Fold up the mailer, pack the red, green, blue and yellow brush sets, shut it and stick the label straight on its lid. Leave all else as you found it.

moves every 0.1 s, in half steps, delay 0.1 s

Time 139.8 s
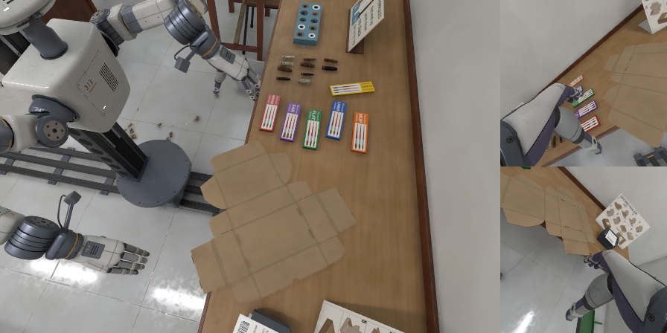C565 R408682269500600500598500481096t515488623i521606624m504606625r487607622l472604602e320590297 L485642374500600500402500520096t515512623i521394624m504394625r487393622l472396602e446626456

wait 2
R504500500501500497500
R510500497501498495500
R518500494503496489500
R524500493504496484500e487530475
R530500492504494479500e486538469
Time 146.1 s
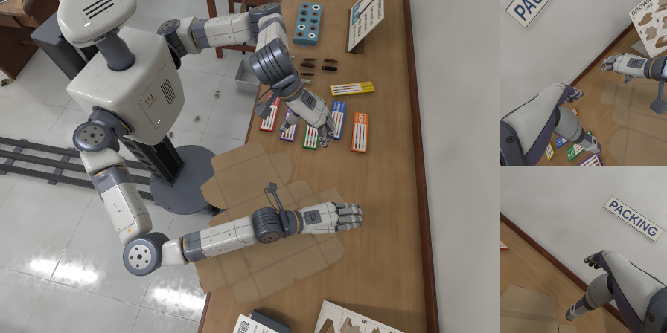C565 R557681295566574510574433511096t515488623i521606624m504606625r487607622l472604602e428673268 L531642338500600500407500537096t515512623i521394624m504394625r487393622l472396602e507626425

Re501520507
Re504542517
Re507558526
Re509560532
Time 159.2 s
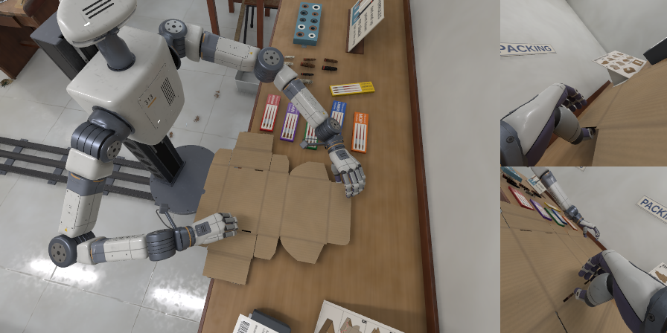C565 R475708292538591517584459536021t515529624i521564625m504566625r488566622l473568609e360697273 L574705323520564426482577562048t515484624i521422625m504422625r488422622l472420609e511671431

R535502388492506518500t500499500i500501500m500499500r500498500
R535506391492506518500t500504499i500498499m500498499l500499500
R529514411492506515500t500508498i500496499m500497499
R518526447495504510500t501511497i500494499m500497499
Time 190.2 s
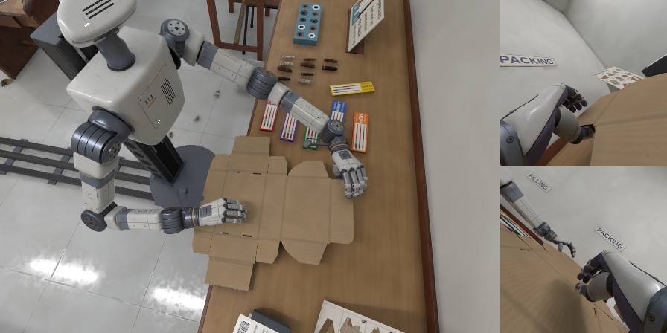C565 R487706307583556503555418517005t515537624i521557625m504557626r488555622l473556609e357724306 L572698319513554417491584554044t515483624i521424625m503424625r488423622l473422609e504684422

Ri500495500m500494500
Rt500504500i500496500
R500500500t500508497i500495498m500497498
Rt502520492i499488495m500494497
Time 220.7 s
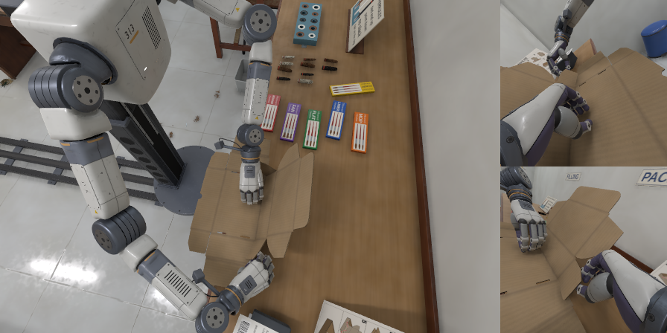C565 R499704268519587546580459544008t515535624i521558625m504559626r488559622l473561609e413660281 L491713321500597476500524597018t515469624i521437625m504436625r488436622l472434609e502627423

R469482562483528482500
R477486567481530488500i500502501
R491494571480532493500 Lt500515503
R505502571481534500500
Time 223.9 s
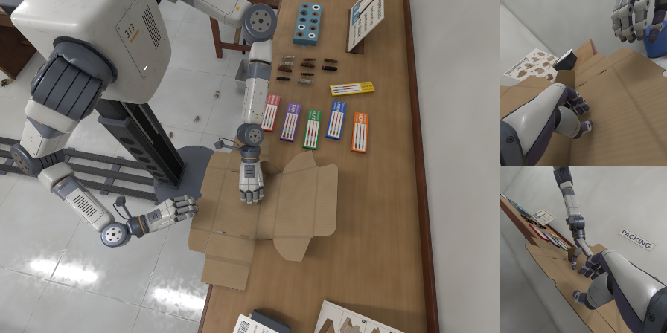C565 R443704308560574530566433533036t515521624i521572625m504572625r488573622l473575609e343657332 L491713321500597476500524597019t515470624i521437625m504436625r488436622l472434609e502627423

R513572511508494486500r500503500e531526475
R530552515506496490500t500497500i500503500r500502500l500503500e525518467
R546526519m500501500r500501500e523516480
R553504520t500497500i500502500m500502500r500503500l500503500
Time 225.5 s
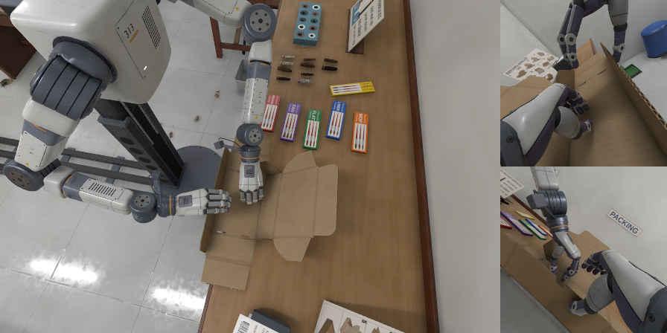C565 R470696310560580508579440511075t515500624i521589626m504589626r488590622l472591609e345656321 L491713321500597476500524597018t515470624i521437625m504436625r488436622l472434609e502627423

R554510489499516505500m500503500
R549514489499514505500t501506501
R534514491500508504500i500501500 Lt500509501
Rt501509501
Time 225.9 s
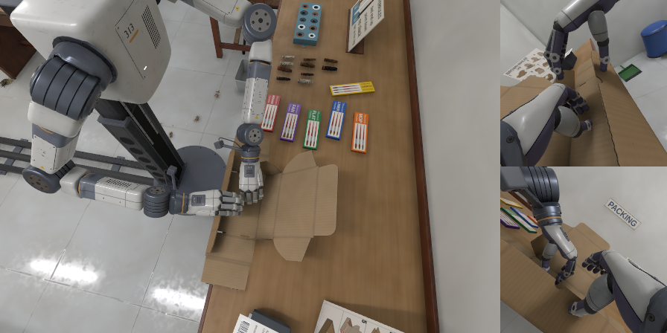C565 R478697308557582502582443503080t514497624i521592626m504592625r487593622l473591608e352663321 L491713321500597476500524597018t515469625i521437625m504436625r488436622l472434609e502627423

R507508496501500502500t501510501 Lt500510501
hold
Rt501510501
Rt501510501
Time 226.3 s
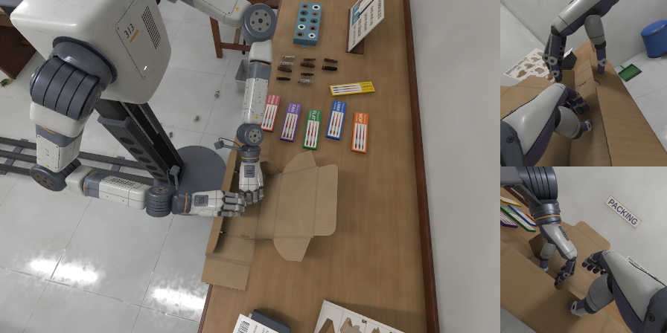C565 R479697308556583502583444502079t515499624i521593626m504592625r487593622l473591608e354665324 L491713321500597476500524597018t515470624i521437625m504436625r488436622l472434609e502627423

Rt501510501 L503520501
hold
hold
R487506494498492513500t501507501i500501500m500502500r500501500l499504498
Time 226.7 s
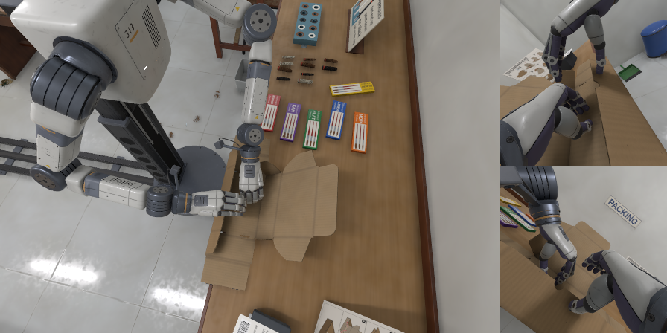C565 R479697308556583502583444502076t515502625i521593626m504592625r487593622l473591608e354665324 L491713321500597476500524597018t515470624i521437625m504436625r488436622l472434609e502627423

R470506492497486527500t501505501i500502500m500503500r500503500l499505498
R456506489495482535500t500503501m500502500r500502500
R452508486495482538500t498498500i500502500m500502500r500502500l499505498
R452508486495480538500t498496500
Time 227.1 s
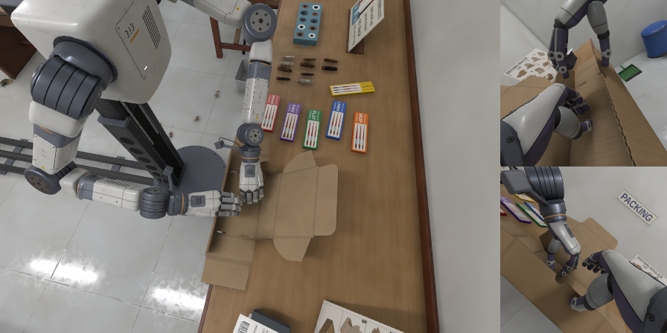C565 R473697307542590504590457511074t517505626i521594626m504595626r487595622l473593608e353663321 L491713321500597476500524597018t515469624i521437625m504436625r488436622l472434609e502627423

R458510488495480538500t498495499i500502500m500502500r500502500l499504498
R475516489494480536500t498495499
R492522491491480536500t498495499i500502500m500502500r500502500l500503498
R503528489489478537500t499496500
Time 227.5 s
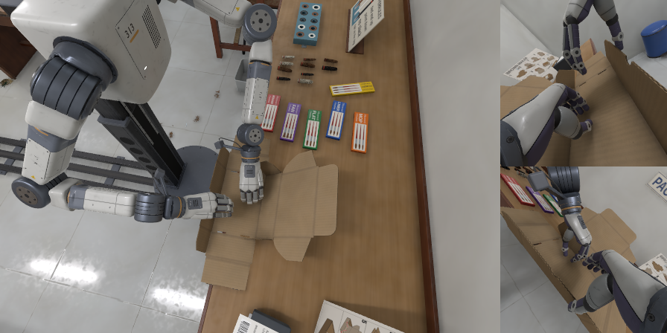C565 R465699306519598504595480524082t515499625i521597626m504597626r487597622l473594607e353659309 L491713321500597476500524597018t515469624i521437625m504436625r488436622l472434609e502627423

R507530489489480537500t500497500i500501500r500502500l499505498 Lt500510503
R507530489490480534500m500501500
R507530489489480532500
R506536487490480527500e555504459 Lt499510502
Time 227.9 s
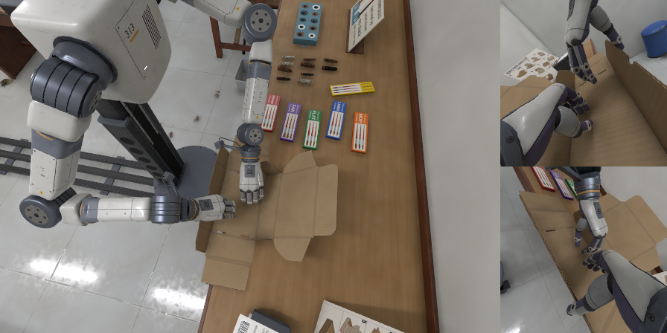C565 R465705304496600498593505537088t516495625i521598626m504598626r487599622l472599605e363659296 L491713321500597476500524597018t515469625i521437625m504436625r488436622l472434609e502627423

R509544488492480521500
R508546493495486512500t498501500
R505540497497494506500 L501514502t499514501i500497500m500497500r500497500l500497500
R503526498t498502500 L498480501t499515501e506498518
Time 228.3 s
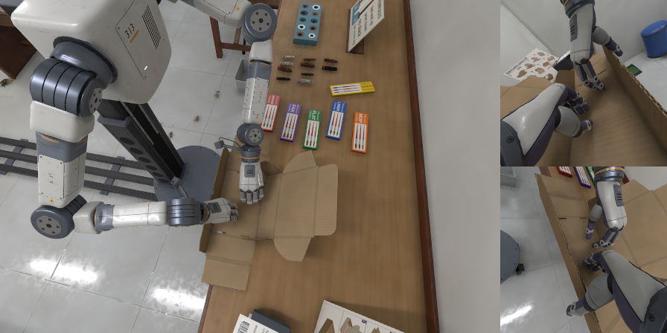C565 R465712302484598491587518547089t515494624i521598626m504598625r487599622l472599605e372660290 L491713321500597476500524597018t515469625i521437625m504436625r488436622l472434609e502627423

L493440504498496501500t500518501i500495500m500496500r500495500l500495500e516484535
L485412518496486500500t500509500m500497500
R499516498500500504500m499503501 L477412537495476499500t500497499i500496500m500496500r500496500l500496500
Ri499501500 L474428550492466498500t500493499
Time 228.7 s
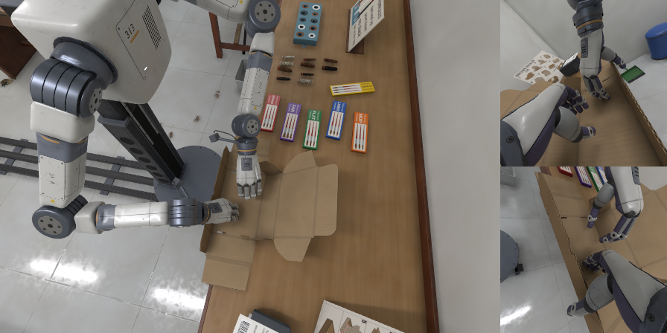C565 R466712302485598491587517547087t515494624i521598626m505596625r487599622l472599605e372661290 L489702324502597475495525597038t515484626i521431625m504432625r488431622l472429609e505625429

Rm499504501 L474444555492462498500t500495499i500497500m500497500r500497500l500497500
Rt500502500 L472456558490460499500e475564573
R498516497i500502499m499505500 L467462559490460499500t500501500i500497500m500497500r500497500l500497500
Rt500502501m499506501 L460474563489460497500t500502500
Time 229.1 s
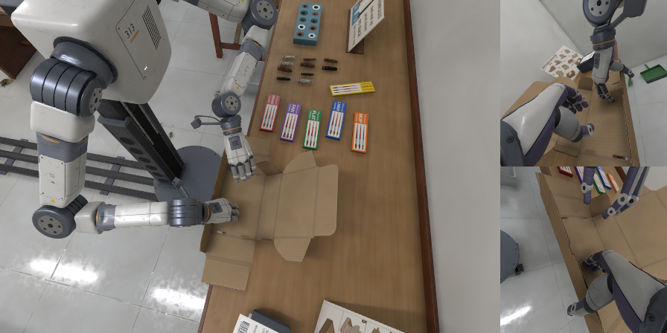C565 R466712302485598491587517547086t515495624i521597626m504596625r487599622l472599605e373661290 L483691335510595471472531591035t515478624i521428625m504428625r488428622l472426609e502636446

L452488568491460496500t500504500i500497500m500497500r500497500l500497500
Rm499507501 L441506574491460493500e442578539
L433520579491460493500t500504500i500497500m500497500r500497500l500497500e430580534
Ri500499500 L427530580491460493500m500497500e422582532
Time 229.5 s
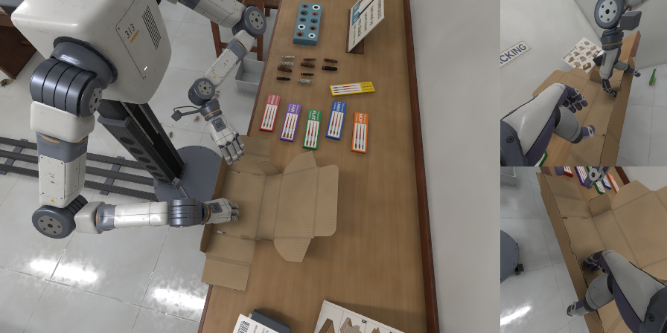C565 R466712302485598491587517547089t515494624i521599625m504597625r487599622l472599605e372661290 L474689348521592468450538578042t515482624i521425625m504425625r488424622l472422609e494650456

Rm499507500 L426532583491460493500t500503500i500496500m500496500r500496500l500496500e412580531
Rt500503500 L423532582491460493500e408572529
Rm499508500 L429530577491462493500e412560524
L451522550494476494500
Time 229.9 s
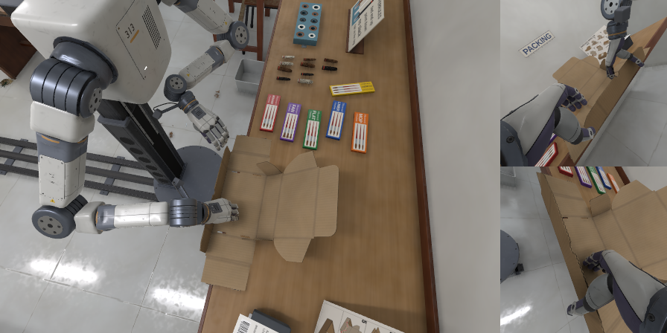C565 R466712302485598491587517547087t515496624i521598625m504597625r487599622l472599605e372661290 L460694365533589470434545560049t514485624i522421625m504421625r488420622l472418610e478664462

L478512522498490497500
Rm500508501
Rm500509501 L502504496
Rt499500501
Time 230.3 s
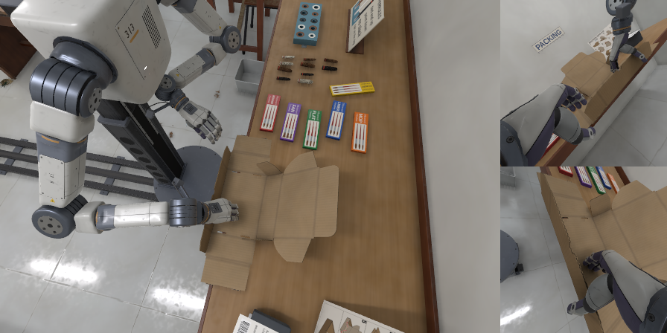C565 R466712302485598491587517547086t515497624i521598625m504597625r487599622l472599605e372660290 L456696370538588471430548554050t514485624i522421625m504421625r488420622l472418610e470669465

hold
L505522497499500498500t501501500
Rt499502500m500510500 L516566495495500491500
L525602495490500487500t500502500i499499500m500499500r500499500l500499500e492504510
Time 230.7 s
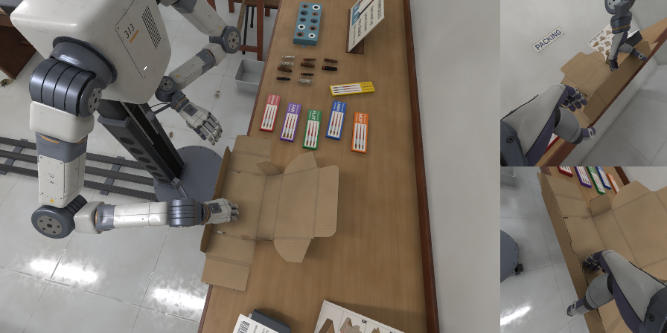C565 R466712302485599491587517547089t515494625i521598625m504598625r487599622l472599605e372660290 L456698369538587470431548554050t515485624i522421625m504421625r488420622l472418610e470669465

Rt500502500 L529614494489502486500e493504500
Rm499510500 L539590491492500491500t500501500i500499500e500502493
L555544486500498500500e516492495
L566500478506496510500t500501500i500498500m500498500r500498500l501498500e531482493
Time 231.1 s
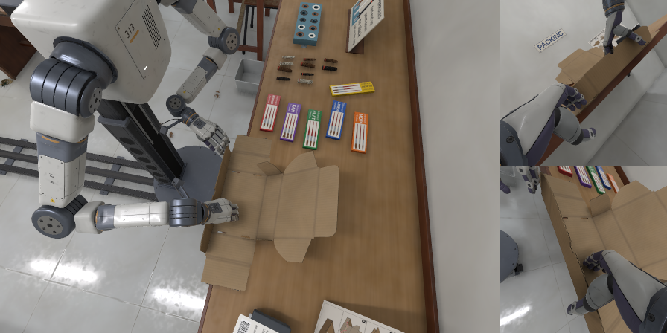C565 R466712302485599491587517547087t515496625i521598625m504598625r487599622l472599605e372660290 L462717368545582466435557550052t515487625i521420625m504420625r488419622l472417610e468670465

L562476471514496520500e540478488
Rt500499500m500510500 L546466464521496527500t500503500i500497500m500495500r500497500l500497500e537480476
L530462457524496532500t500503500e532484460
L520460451525496534500t500505500i500496500m500492500r500496500l500497500e529486446
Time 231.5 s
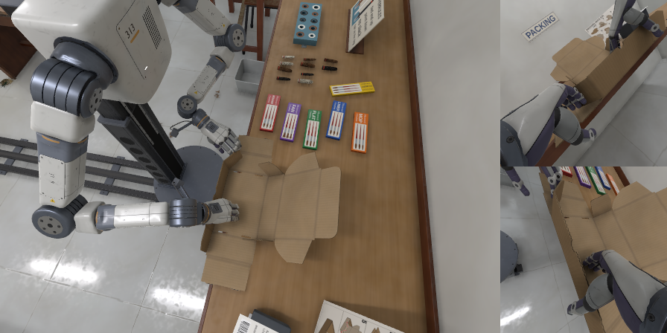C565 R466712302486599491587517547088t515495625i521598625m504600625r487599622l472599605e372661290 L472713363535590475427543553056t515489625i521417625m504418625r488417622l472414609e475667463

Rm500508501 L510464446525494534500m500495500e522492431
L498470441521492532500t500505500i500493500m500497500r500496500l500497499e508500419
L483478436518486527500t500503500i501493500e490508408
Rm501507501 L469488435512482521500t500504500i501491500m500497500r500496500l500496499e471516403
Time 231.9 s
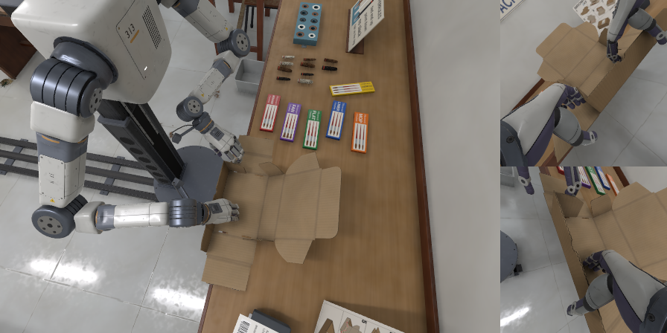C565 R466712302486599491587516547089t515495625i521598625m503600625r487599622l472599605e372661290 L472707354515598490418518554066t515494625i520413626m504412625r488412622l472411609e479665451

Rt500501500m501506501 L455496439507478512500i501493499l500498499e450524407
L456500454504480507500l500499500e443528431
L473502474l500499500e459518462
Rm501505501 L495490491500494500500t500503500i501498500m500498500r500497500l500498499
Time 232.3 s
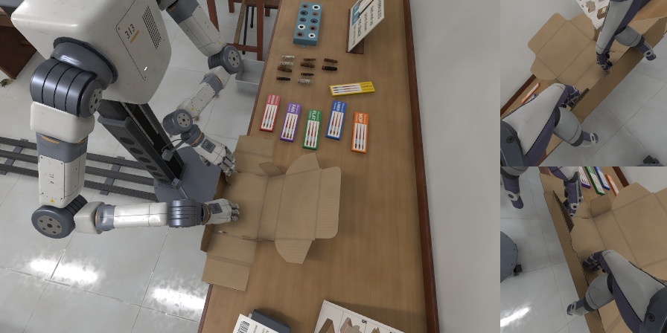C565 R466712302486599491587516547089t515496625i521598625m504600625r487599622l472599605e372661290 L464705343507600496410508543075t515497625i521405625m504409625r488409622l472408608e471669434

L513466502498498497500i501499501l500498499
Rm501504501 L521444504497500495500t500504500i500498501m500496500r500496500l500496498
L525434504498502492500
Rt499500499m501504501 L528442504498508492500t500497500i500503500m500502500r500505499l500501501e533478501
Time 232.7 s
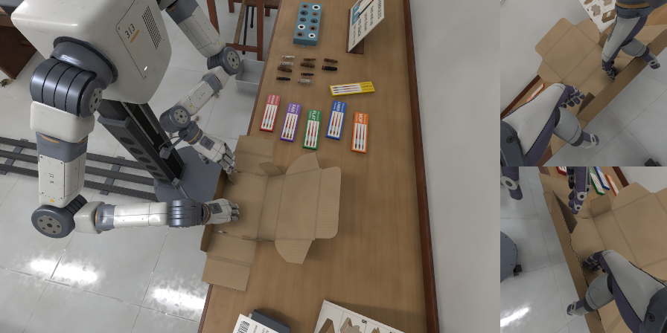C565 R466712302486599491587516547089t515495624i521598625m504600625r487599622l472599605e372660290 L466698344510599495410511542082t515500625i521402625m504406625r487406622l473408608e470669432

L536464502500522493500t501490501i500507501m500504500r500501499l499498499
Rm501503501 L541484503504534495500t500498500i500503500m500503500r500502500l499500500
L544494504504540495500t500499500l500499500
Rm501503501 L544494504502542496500t500491500i499505500m500503500r500503500l500502501
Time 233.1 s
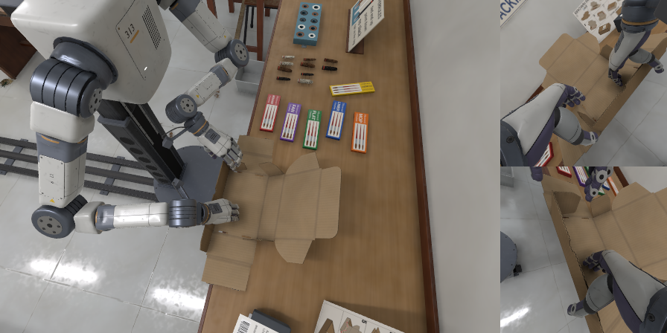C565 R466712302486599491587516547089t515495624i521598625m504600625r487599622l472599605e372661290 L473691344513599494418514556073t515496625i521407626m504409625r487408622l472407608e478664435

Rt500500501m501503501 L541494503502542496500t500499500i500504500
L541492503504542495500t500499500i500504500m500504500r500504500l500504501e550454545
Rm501502501 L543492502504540495500t500502499i500503500e549450543
L543492502502540496500t500494500i500502500r500504500l500503500e546450543
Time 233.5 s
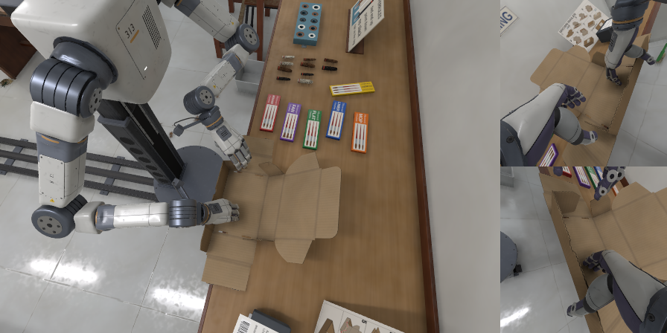C565 R466712302486599491587516547090t515494624i521598625m504600625r487599622l472599605e372660290 L480690345515599493437515576066t515493625i521411626m504412625r488412622l472411609e487657444

L543494502502540496500t500499500i500502500m500503500
Rt500502501 L544494504502542496500t500497500i500503500m500504500r500504500l500503500
Rm501501502 L543492502504542495500i500503500
Rt500503501 L544492504504542495500t500497500i500504500m500504500r500504500l500504500
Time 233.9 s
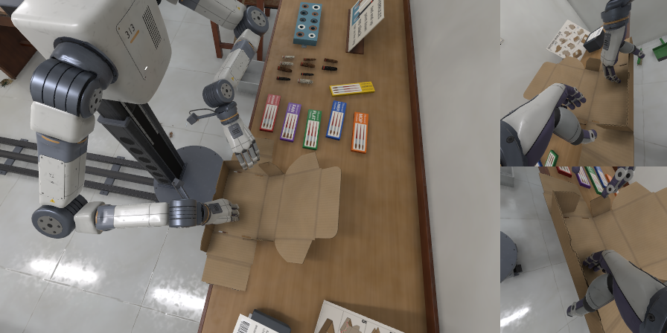C565 R466712302486599491587516547091t515494624i521598625m504600625r487599622l472599605e372661290 L488688346515598491461515591059t515490625i521415626m504416625r488416622l472414609e495648452

Rm501500501 L543494502504542495500i500504500
Rt501501501i500498501m500501501r500498500l500498501 L541496503502540496500t500496500i500504500m500504500r500504500l500503500
Rt501505501i500496501m500499500r500494500l501495502 L543494502502540496500t500499500i500501500m500501500l500502500
Rt500507501i500495501m500498500 L542492505502542496500t500488498i500506499m500504499r500504500l500503500e534418506
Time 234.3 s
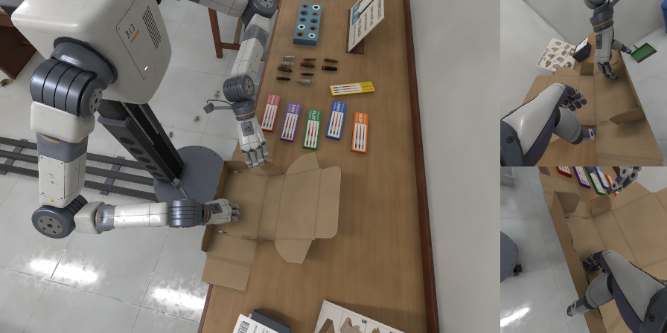C565 R466712302486599491587516547090t515494625i521597626m504600625r487598622l472598606e372661290 L496687347516598488488514598052t515486625i521419626m504420625r488420622l472418609e502636457

Rt500508501i500496500 L544492504504542495500t500498500i500504500m500503500l500503500e533412497
Rt500506501i500496500 L536494502502534496500t500491499i500506500m500504500
Rt500505501m500498501 L521496499502520499500t500502500i500501500m500501500
Rt500505500i500495500m500497501 Lt500502500
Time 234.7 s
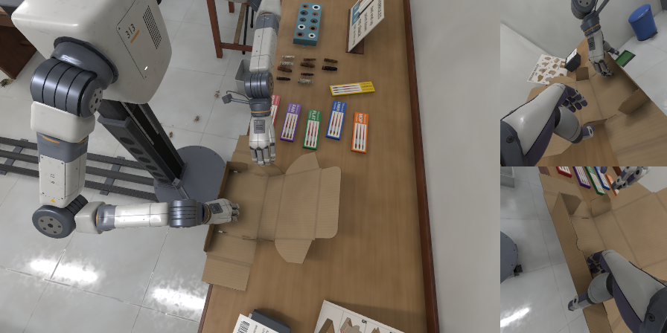C565 R467713302486599492587516547079t516503627i521594625m504599624r487593622l473594607e372661290 L504685348516598486513512598040t515479624i521425626m504424625r488423622l472421609e508621457

Rt500501499r500499500l500499501 L502500499
Rt500498499i500497500r500498500
Rm501497501r500496500l500497501
Ri500498500m501496501l500497501
